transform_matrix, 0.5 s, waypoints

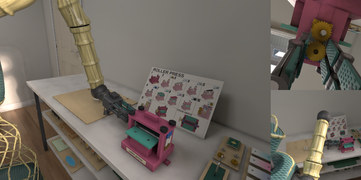R 792 -322 116, 50 -85 -18, 86 51 -1, 29. Base. Camera 634 -856 442, 30 89 -35, 95 -29 7
matrix: -0.099 0.863 0.496 0.792 0.153 0.505 -0.849 -0.322 -0.983 -0.009 -0.182 0.116; gripper: 0.029
base: 0.000 0.000 0.000

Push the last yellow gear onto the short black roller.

matrix: -0.099 0.863 0.496 0.793 0.154 0.506 -0.849 -0.323 -0.983 -0.008 -0.183 0.116; gripper: 0.015
